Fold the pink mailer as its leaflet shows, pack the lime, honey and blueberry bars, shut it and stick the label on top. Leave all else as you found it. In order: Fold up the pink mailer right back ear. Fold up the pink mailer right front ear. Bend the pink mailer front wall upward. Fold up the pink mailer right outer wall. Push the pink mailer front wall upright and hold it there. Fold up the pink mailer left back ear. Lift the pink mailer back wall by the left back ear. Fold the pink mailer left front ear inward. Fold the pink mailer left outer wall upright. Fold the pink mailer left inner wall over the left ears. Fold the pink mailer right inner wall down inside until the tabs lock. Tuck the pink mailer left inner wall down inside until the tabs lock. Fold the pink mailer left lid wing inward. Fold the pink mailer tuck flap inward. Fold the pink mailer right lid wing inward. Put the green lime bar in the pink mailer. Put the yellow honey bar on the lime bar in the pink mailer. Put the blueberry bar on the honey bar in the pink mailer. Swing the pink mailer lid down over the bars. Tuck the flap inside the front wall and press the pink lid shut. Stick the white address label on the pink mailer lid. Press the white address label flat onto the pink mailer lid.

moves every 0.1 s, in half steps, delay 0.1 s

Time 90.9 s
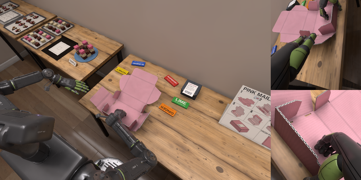C553 R449755376496600496523505597068t516502625i520588624m504583623r487582621l472584609e497712297 L370722416500600500400500502029t556396574i527356597m504346602r483355597l460377585e298652368

hold
hold
hold
hold
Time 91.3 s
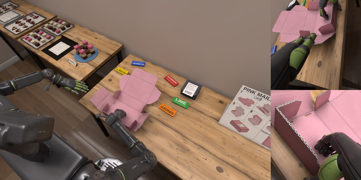C553 R449755376496600496523505597068t516502625i520588624m504583623r487582621l472584609e497712297 L370722416500600500400500502029t556396574i527356597m504346602r483355597l460377585e298653368

Re493504501 Le498510499
hold
L505498504
hold
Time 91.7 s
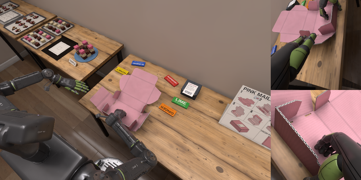C553 R449755376496600496523505597068t516502625i520588624m504583623r487582621l472584609e497712297 L370722416500600500400500502029t556396574i527356597m504346602r483355597l460377585e298654367

hold
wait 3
Le500502500
hold
Le500500500
